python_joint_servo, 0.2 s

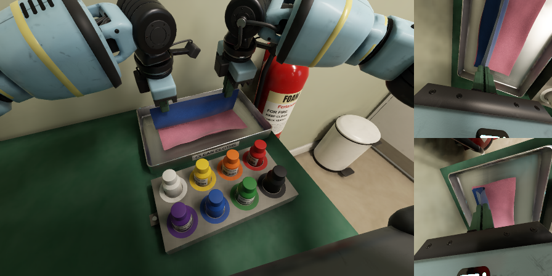R joints 128 34 -86 89 -96 88 -43, 617 -175 93, 22 3 -98, -97 -13 -22, 2. L joints 129 9 -86 78 81 -93 -13, 596 3 95, 23 3 -97, -96 -13 -23, 2. Torso joints 298. Base. Head -14 50. Camera 222 -19 394, 62 -15 -77, -24 -97 0
right.servo_j([2.242, 0.596, -1.496, 1.553, -1.673, 1.542, -0.751])
right.gripper.move(0.002)
left.servo_j([2.255, 0.150, -1.503, 1.359, 1.413, -1.617, -0.234])
left.gripper.move(0.002)
torso.move(0.298)
base.move(0.000, 0.000, 0.000)
head.move(-0.242, 0.874)

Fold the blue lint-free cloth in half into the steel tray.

right.servo_j([2.235, 0.615, -1.520, 1.596, -1.664, 1.531, -0.726])
right.gripper.move(0.000)
left.servo_j([2.232, 0.162, -1.506, 1.402, 1.414, -1.614, -0.202])
left.gripper.move(0.000)
